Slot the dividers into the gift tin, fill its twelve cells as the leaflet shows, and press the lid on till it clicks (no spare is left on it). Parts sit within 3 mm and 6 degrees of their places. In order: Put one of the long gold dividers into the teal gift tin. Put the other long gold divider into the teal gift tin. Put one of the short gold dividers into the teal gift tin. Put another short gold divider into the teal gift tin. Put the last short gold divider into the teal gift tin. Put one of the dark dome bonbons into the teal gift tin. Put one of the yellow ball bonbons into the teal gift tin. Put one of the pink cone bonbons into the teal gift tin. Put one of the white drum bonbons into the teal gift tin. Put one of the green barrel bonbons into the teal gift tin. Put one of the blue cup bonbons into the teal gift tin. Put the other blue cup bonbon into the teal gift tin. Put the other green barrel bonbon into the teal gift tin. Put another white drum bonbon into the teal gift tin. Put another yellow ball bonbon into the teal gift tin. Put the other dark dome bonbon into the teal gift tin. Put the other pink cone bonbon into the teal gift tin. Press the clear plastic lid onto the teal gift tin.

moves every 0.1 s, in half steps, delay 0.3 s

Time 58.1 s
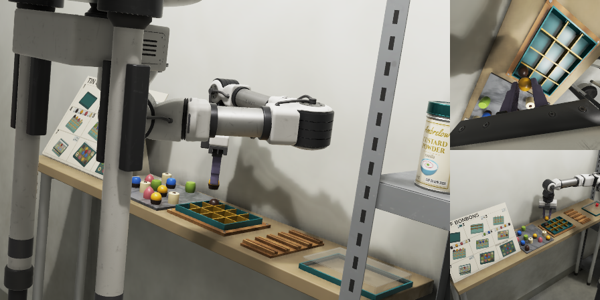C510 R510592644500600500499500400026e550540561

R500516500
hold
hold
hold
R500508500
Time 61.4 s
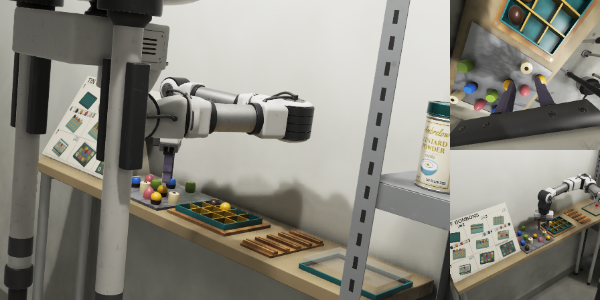C510 R470595653501600499499499400039e539539597

R496510501
hold
hold
R500500500
hold
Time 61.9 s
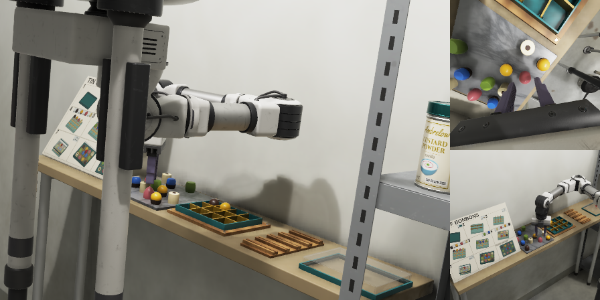C510 R464598655500600500499500400039e537540602

R500506500
R498516500
R498526500
R498530500
R500528500
R500522500
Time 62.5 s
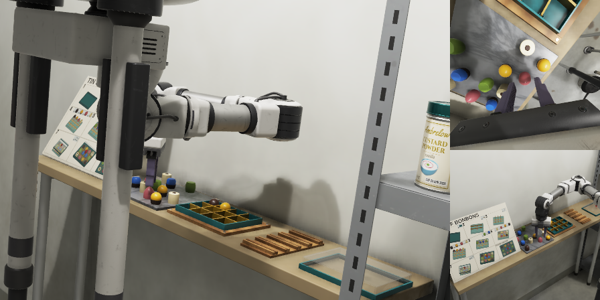C510 R464600655500600500499500400039e537542602

R500512500
hold
hold
R500500500502500500485
hold
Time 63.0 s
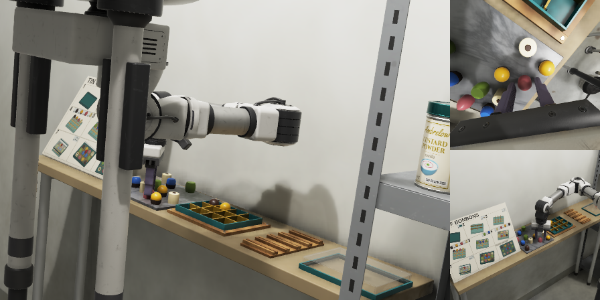C510 R464605654500600500499500400039e537544602

hold
hold
hold
hold
hold
hold
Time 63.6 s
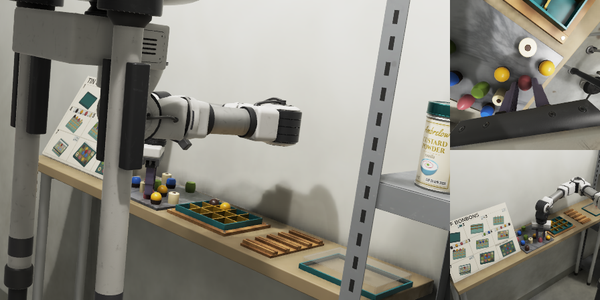C510 R464605654500600500499500400028e537544602

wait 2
R500486500
R502470500
R510446497
R525432491e513472476
R557446479e530480443
R585472469e539494417
R604492462e542506399
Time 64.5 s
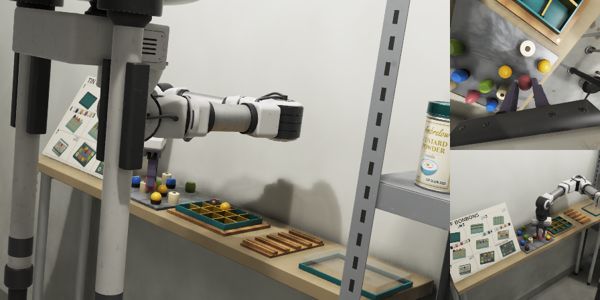C510 R466596654500600501499501400028e538539599

R606498462e536510396
R606500462e528506397
R604502462498500500500
R606500462
R606500462
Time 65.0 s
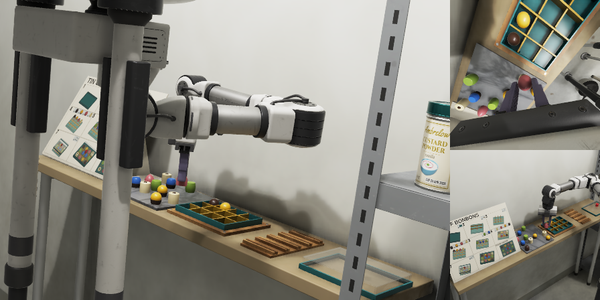C510 R490592645500600501499501400028e548540575

R602502463
R593504466
R574518476
R549530482
R523534493
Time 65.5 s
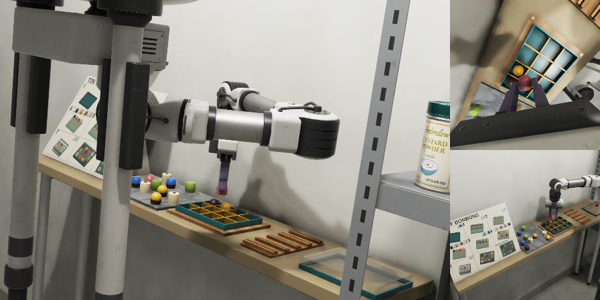C510 R515592636499600500499500400028e550541552

R508524497
R502514500
hold
hold
hold
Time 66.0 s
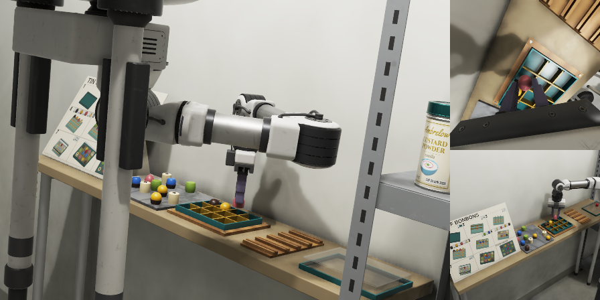C510 R522599633500600500499500400028e549544547

R498508500
R498518500
R500524500
R500524500
R500520500
R500514500500500500510
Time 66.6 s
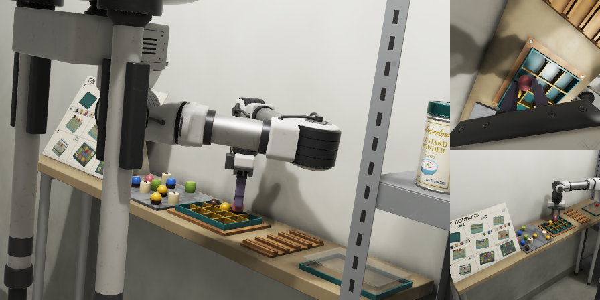C510 R522602633500600500499500400028e549545547

R500506500500500500506
hold
R500500500
hold
hold
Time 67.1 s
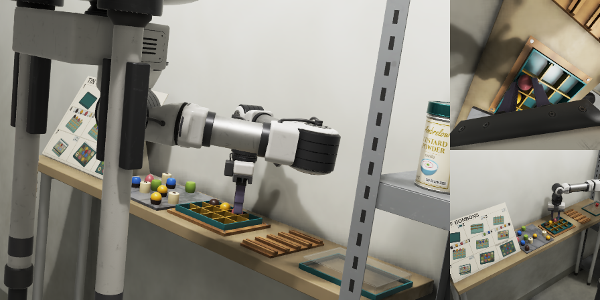C510 R522605633500600500499500400038e549547547

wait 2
R500486500e500502500
R498472502
R481454508
R460446515500500500504
R432460527
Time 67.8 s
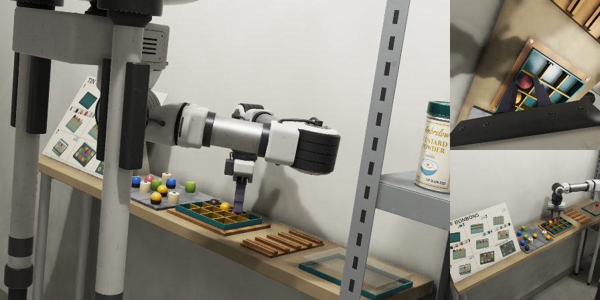C510 R522602633500600500499500400034e549547547

R411484534
R398500539
R396500538
R398500537
R404500536
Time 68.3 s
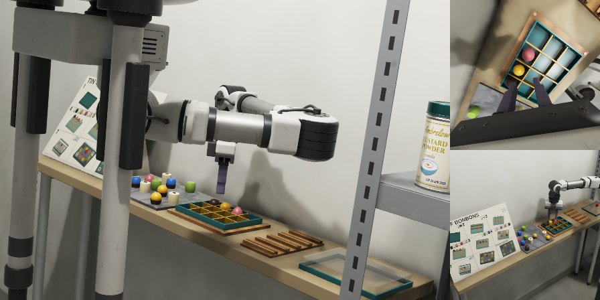C510 R504595640500600500499500400038e550542562

R419506530
R436510524
R462514515e489512539
R481516508e496514518
Re497510504
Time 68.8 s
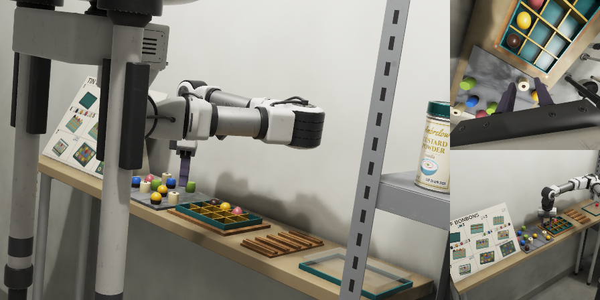C510 R483596648500600500499500400038e545541583

hold
hold
hold
R500510500
R500518500
